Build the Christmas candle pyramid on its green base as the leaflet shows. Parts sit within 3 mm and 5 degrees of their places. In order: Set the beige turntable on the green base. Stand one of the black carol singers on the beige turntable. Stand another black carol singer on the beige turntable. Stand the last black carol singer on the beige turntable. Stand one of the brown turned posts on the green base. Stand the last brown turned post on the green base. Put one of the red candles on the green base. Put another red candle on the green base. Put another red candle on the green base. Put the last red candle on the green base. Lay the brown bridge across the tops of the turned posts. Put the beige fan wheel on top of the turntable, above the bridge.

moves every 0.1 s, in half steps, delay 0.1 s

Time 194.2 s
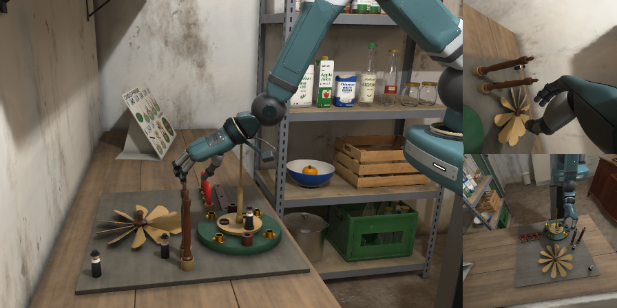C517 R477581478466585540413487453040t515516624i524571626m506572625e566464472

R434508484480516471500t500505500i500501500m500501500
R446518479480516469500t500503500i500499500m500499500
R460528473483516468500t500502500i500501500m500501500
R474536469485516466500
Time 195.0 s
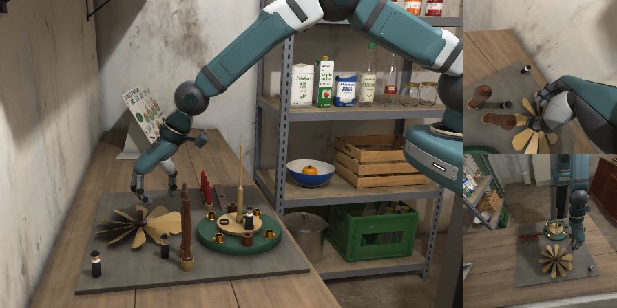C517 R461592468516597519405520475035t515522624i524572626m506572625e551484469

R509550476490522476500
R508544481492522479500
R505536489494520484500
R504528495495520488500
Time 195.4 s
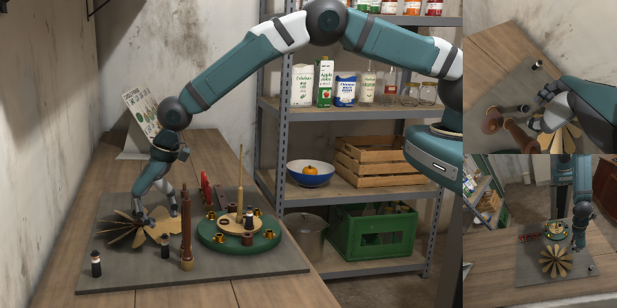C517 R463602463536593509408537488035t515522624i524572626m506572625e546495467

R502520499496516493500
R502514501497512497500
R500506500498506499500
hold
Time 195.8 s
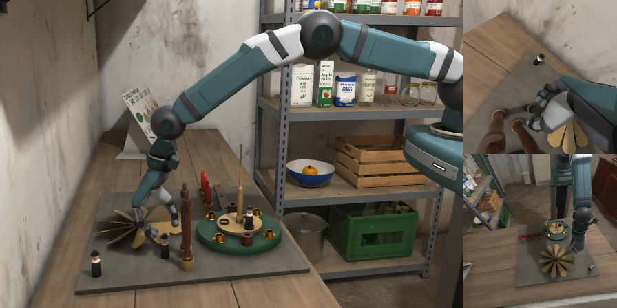C517 R464606462542591501409542497035t515522624i524572626m506572625e544501467

R500500500500500500500
R500500500
Rt500501500i500499500m500499500
R500510500
R500528500
R500542500t500503500i500498500m500499500
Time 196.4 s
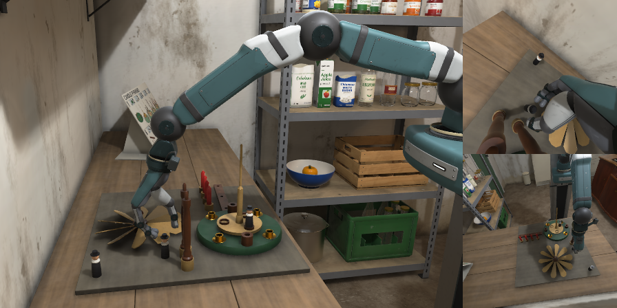C517 R464607462542591501409542498034t515522624i524571626m506572625e544502467

R498546499
R500540500m500499500
R500530500t500499500i500501500
R499516502i500501500
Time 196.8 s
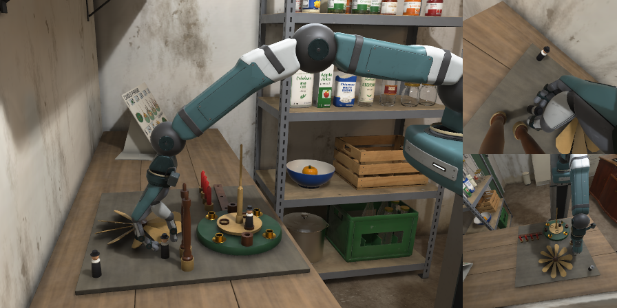C517 R464616462542591501409543498030t516525624i524569625m506571625e542508467

hold
hold
Rt500505500i500495500m500495500
hold
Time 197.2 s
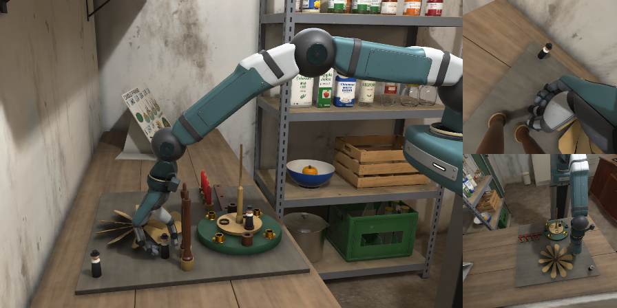C517 R464618462542591501409542498032t515523624i524570626m506570625e542510467

Ri500494500m500495500
Rt500504500i500494500m500495500
Rt499504500i500494500m500495500
Ri500494500m500495500
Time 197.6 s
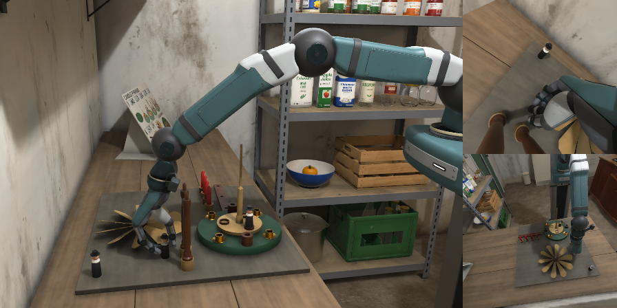C517 R464618462542591501409542498019t516529624i524563626m506564625e542510467

Rt500504500i500494500m500495500
Rt500499500i500494500m500495500
Rt500502499i500498499m500499499
Rt500504499
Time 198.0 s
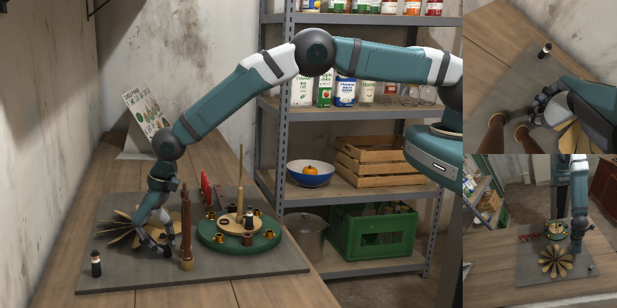C517 R464618462542591501409542498013t515530625i524557626m506559626e542510467

hold
hold
R500482500m500499500
R500464500
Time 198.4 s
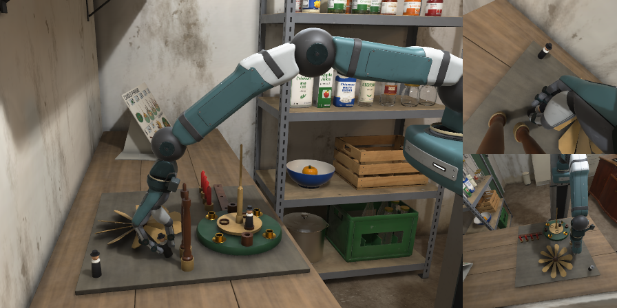C517 R464618462542591501409542498012t515532624i524558625m506560625e542510467

R500448500
R501444504
R501442517499506504500
R502442534500512508500
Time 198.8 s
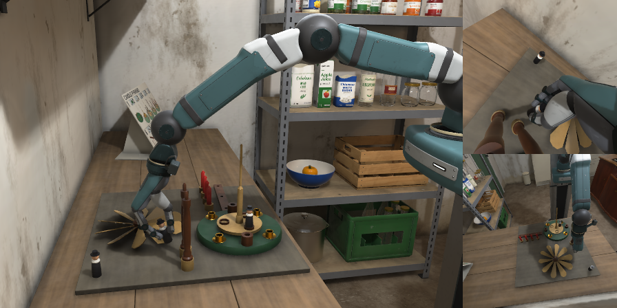C517 R464607462542591501409542498012t515532624i524558625m506560625e543503467

R505438554498516512500
R510436570498520514500
R517432580499522518500
R524430587499524518500
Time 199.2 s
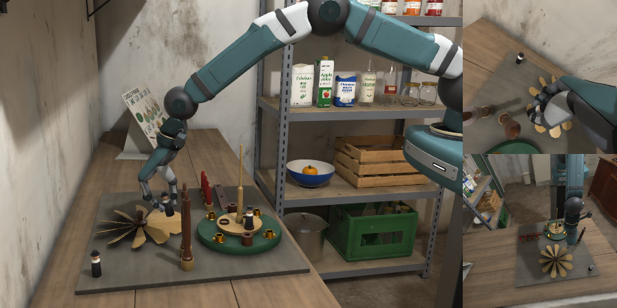C517 R465595474533594495406533510012t515532624i524558625m506560625e548490472

R534430590499524518500
R542436588499524516500
R557442582500524515500
R572450574500522513500
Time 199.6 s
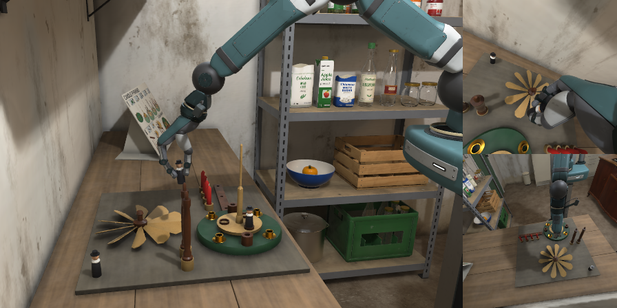C517 R472581491518598490406521526012t515532624i524558625m506560625e559473480

R588466562502518509500
R599486547503512505500
R603514527502506499500
R598536509502502494500
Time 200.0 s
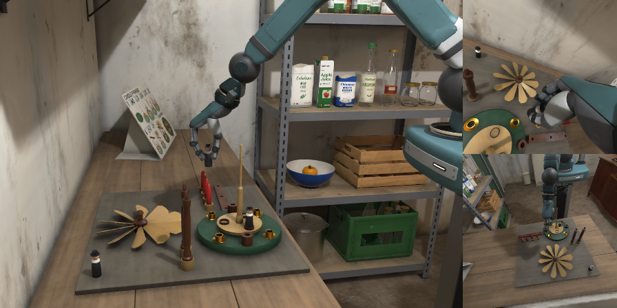C517 R490576502511599489408514537012t515532624i524558625m506560625e572460483

R578550496502498492500
R559556493502496494500
R545560490502494494500
R534562490501494496500
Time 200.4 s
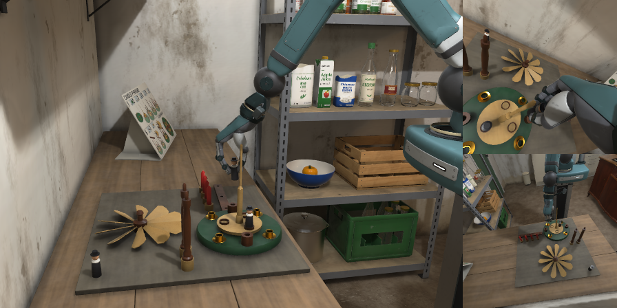C517 R505586501514598490408517536012t515532624i524558625m506560625e576458484

R526564491502494499500
R519566491502494499500
R512558493502494499500
R507550496
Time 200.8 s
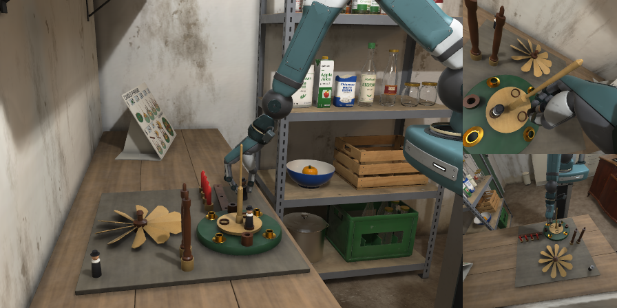C517 R510599500517598492407518532012t515532624i524558625m506560625e570463486

R504536499502498501500
R502524501
R500512500
hold
